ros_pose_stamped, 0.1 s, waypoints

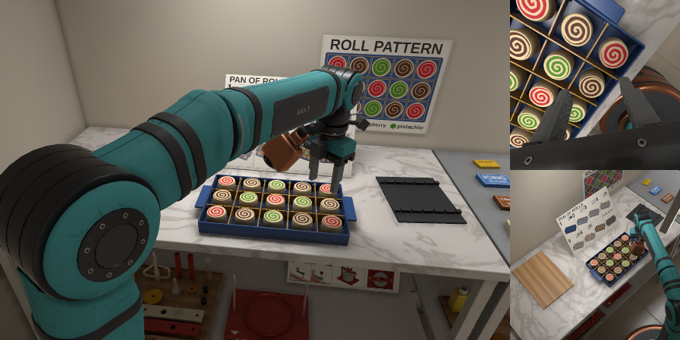R 561 -332 146, 0 0 -100, -74 -67 0, 55. Base. Camera -149 -205 599, 85 4 -52, 6 -100 2
pose: {position: {x: 0.5612, y: -0.3320, z: 0.1460}, orientation: {x: -0.914, y: 0.405, z: -0.001, w: 0.000}}
gripper: {position: 0.0554}
base: {forward: 0.0000, left: 0.0000, turn_left: 0.000}

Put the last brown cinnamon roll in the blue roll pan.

pose: {position: {x: 0.4963, y: -0.2880, z: 0.1780}, orientation: {x: -0.915, y: 0.403, z: -0.004, w: -0.001}}
base: {forward: 0.0000, left: -0.0001, turn_left: 0.000}
